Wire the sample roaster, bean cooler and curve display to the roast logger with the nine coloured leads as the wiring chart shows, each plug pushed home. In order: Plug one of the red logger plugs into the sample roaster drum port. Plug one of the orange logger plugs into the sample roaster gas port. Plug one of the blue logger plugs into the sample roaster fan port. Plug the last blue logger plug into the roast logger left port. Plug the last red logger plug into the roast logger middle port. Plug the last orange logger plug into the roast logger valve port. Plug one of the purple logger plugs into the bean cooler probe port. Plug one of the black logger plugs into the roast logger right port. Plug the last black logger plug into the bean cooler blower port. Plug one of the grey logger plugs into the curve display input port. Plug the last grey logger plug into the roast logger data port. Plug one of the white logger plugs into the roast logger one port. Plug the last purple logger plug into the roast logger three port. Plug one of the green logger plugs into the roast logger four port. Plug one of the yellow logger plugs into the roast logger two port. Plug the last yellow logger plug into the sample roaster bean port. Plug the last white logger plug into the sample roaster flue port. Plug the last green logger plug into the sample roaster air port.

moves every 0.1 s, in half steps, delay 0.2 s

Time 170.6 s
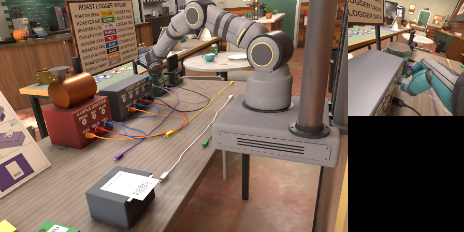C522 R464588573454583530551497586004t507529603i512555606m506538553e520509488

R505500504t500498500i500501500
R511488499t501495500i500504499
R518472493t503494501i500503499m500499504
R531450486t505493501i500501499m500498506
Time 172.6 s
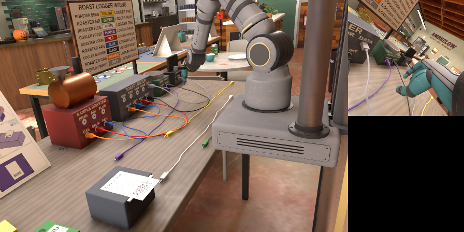C522 R507584566484592535482462591014t512520604i512559605m505536562e538488483

R570512491510466467500
R570514491508466466500
R570514491507466465500
R572514492506466466500
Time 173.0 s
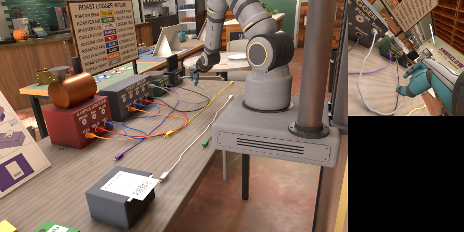C522 R519586564495592539457463583014t512520604i512559605m505536562e543486485

R572514492506466466500
R570514491506466466500
R570514491506466466500
R570514491506466466500
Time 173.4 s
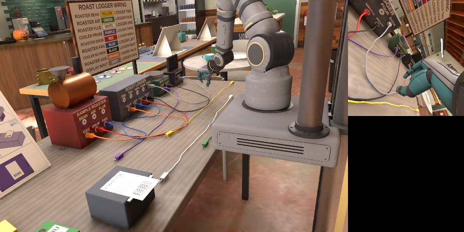C522 R532589563506590543433472569014t512520604i512559605m505536562e548486486

R570514491506468466500
R570516491504468465500
R569514490504468465500
R562512492504470468500
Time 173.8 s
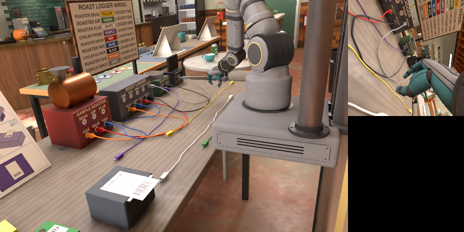C522 R543591562514587547419483556014t512520604i512559605m505536562e552486488

R554510491503476472500
R540510493501482478500
R531508496501486486500
R517504498
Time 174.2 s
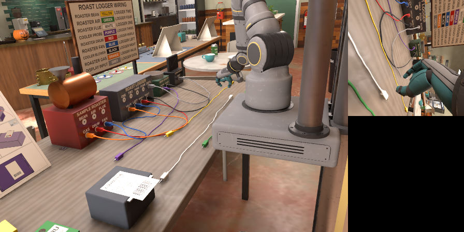C522 R553593560521583552409496542014t512520604i512559605m505536562e554486489

R507500500501496496500
hold
hold
R500500500
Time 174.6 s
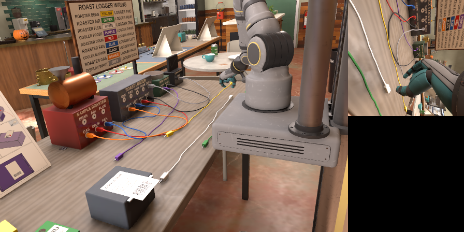C522 R555593560522582553408500538014t512520604i512559605m505536562e555486489

hold
R501508506
R503520515500502500500
R508536526500506500500
R512550540500508500500
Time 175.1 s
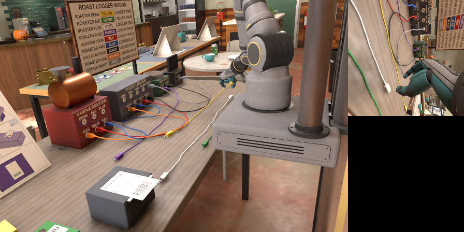C522 R556594561522582553408500539014t512520604i512559605m505536562e554487491

R516558542500508500500
R515558539500506500500
R511552531500504500500
R509544522
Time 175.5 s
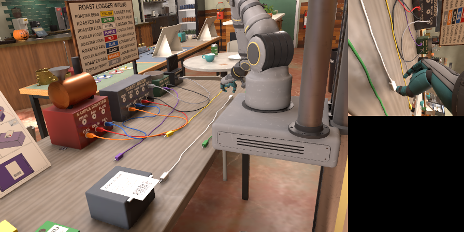C522 R558603567524582552410500543014t512520604i512559605m505536562e553496498

R506532515
hold
hold
hold
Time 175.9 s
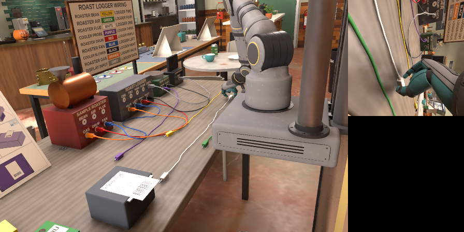C522 R560609570525582552410500543014t512520604i512559605m505536562e553501503

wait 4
R498500499
hold
hold
hold
Rt500503500i500498500
R499502502t500505500i500496500
hold
Rt500504500i500496500
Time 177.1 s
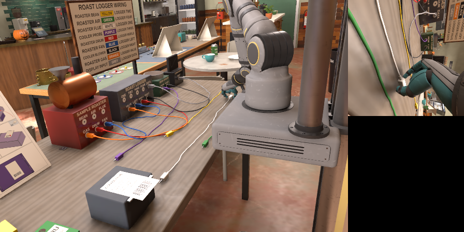C522 R559609570525582552410500543013t512521604i512558605m505536562e553502503

Rt500504500i500496500
Rt500504500i500496500
R498498499t500504500i500496500
R498494499t500504500i500496500
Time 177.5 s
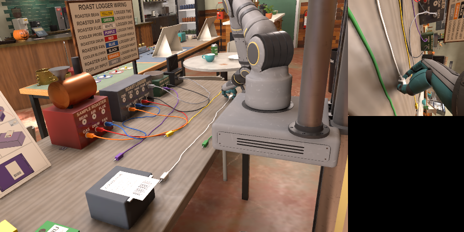C522 R559610570525582552410500543006t512526604i513554605m505536562e553502503

R498482499t500502499i500498499
R500466500t501506498i501493498m500500499
R498442499t501511496i502489496m500500497
R492424497500498500500t501513496i502488496
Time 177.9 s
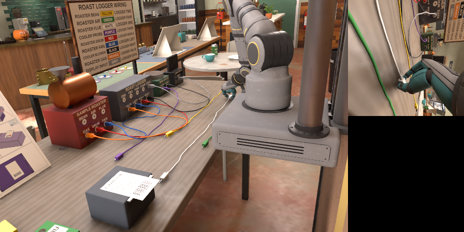C522 R559608570525582552410500543003t512528605i513552605m505536562e553500502

R475418486500488500500t501513496i502488496m500500497
R454422475500478500500m500500497
R429442461500468500500
R412464453500460500500m500500497
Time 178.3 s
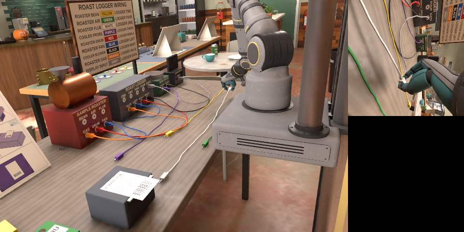C522 R557596569523582553408500540002t512529604i513551605m505536559e555491494

R403480449500454500500
R402486447498452499500
R400488446498454499500t502512496m500500498
R400488446499454502500
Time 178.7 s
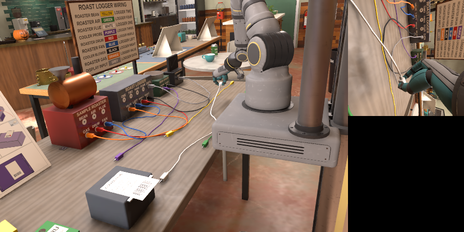C522 R543590562511582557402500519002t512529604i513551605m505537556e553486488

R400490446499454502500
R402490447499452502500m500501498
R402488447500452500500
R402488447500454500500
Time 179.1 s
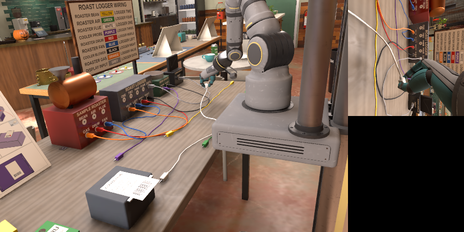C522 R526588553495582557400500492002t513529604i513551605m505537554e551484485

R402488447500454500500
R402488447500454500500
R401488449500454500500
R401488449500452500500
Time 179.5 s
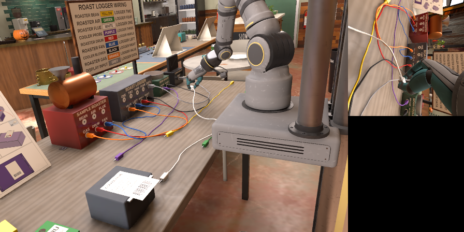C522 R509586544480582554406500466002t513529604i513551605m505538553e547483483

R401488449499454502500
R401490449499454502500
R401490449500454500500
R401488449500452500500
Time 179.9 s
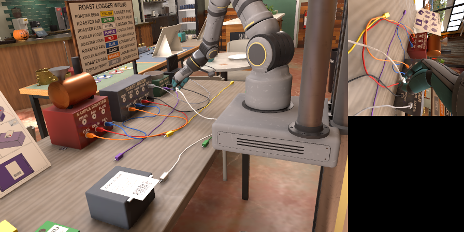C522 R491584535466582547419500442002t513529604i513551605m505538553e543485482

R401488449500452500500
R401488452500454500500
R400496456500458500500
R401504465500462500500
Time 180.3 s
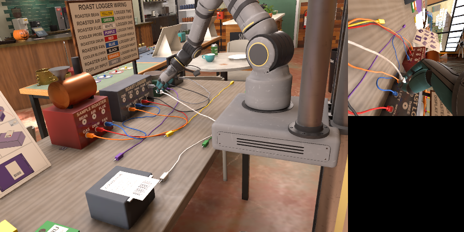C522 R472582525454582534440500420002t513529604i513551605m505538553e536488482

R409518483499472502500
R423530502499484502500
R442532513
R459528514500498500500
